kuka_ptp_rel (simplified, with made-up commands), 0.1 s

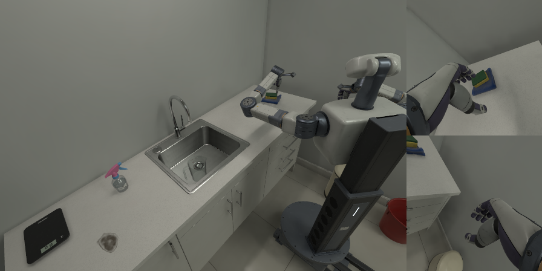R joints 58 58 -44 139 44 -106 71, 469 -250 1043, 15 -4 -99, 96 -24 15, 42, tips 15 18 124, 21 75 125, 4 75 125, -12 76 122, -28 77 110. L joints 84 38 -65 92 63 -68 28, 670 121 1102, 18 -8 -98, -89 40 -20, 76, tips 15 -1 125, 21 -92 126, 4 -92 125, -13 -93 121, -27 -91 108. Torso joints 678. Camera -648 694 1755, 79 2 -61, -6 -99 -12

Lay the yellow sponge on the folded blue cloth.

END
